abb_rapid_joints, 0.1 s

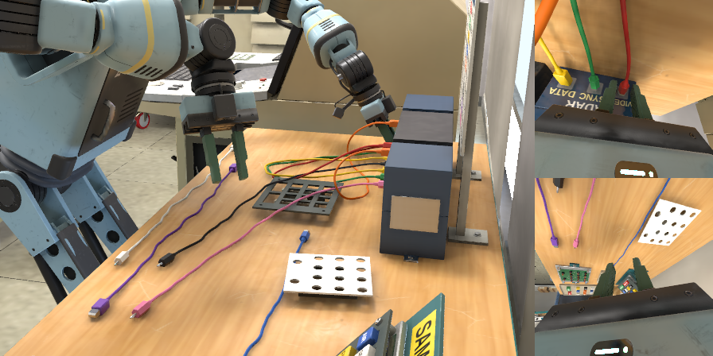R joints 141 71 -124 128 -117 89 -67, 444 -414 178, 29 -41 -87, 82 57 1, 32. L joints 117 42 -121 87 -118 42 -116, 643 292 39, 50 0 -86, 1 100 1, 26. Torso joints 424. Base. Camera 756 -1400 528, -23 92 -33, 97 25 0
T_ROB_R: MoveAbsJ [141.2,70.9,-124.0,128.3,-117.0,88.7,-66.6], vmax, fine, tool0;
T_ROB_R: g_MoveTo 31.8;
T_ROB_L: MoveAbsJ [116.7,41.8,-121.3,86.9,-118.3,41.9,-116.0], vmax, fine, tool0;
T_ROB_L: g_MoveTo 25.5;
Set_torso [424.1];
Set_base [0.0,0.0,0.0];

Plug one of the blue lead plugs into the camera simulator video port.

T_ROB_L: MoveAbsJ [116.9,42.0,-121.3,87.4,-118.3,42.1,-116.0], vmax, fine, tool0;
